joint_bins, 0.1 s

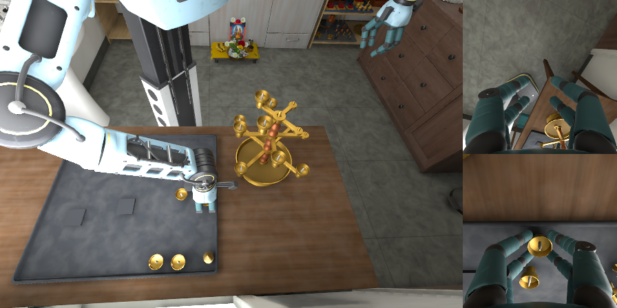R joints 53 61 -103 100 58 -51 102, 350 -296 36, 0 0 -100, 65 -76 0, 20, tips 19 -18 131, 19 18 131, -19 18 131, -19 -18 131. L joints 99 64 -109 89 -86 79 -5, 502 379 299, 0 0 -100, 88 -47 0, 32, tips 19 24 131, 19 -24 131, -19 -24 131, -19 24 131. Torso joints 851. Base. Camera 527 -448 686, -29 44 -85, 79 61 5

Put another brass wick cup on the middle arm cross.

128 128 128 128 128 128 128 28 128 129 128 128 127 128 128 127 128 128 129 128 128 128 128 128 128 128 128 73 128 128 128 128 128 128 128 128 128 128 128 128 128 128 128 128
